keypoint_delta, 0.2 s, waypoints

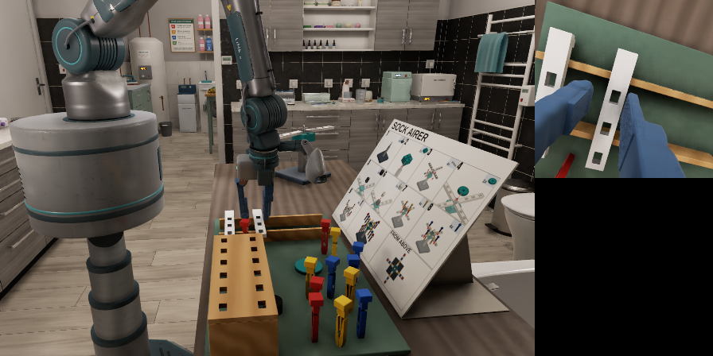R -12 354 820, -2 98 17, 99 0 10, 34. Base. Camera 413, 0 31 95, 100 1 0

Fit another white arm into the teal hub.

R500517500501501499501501499
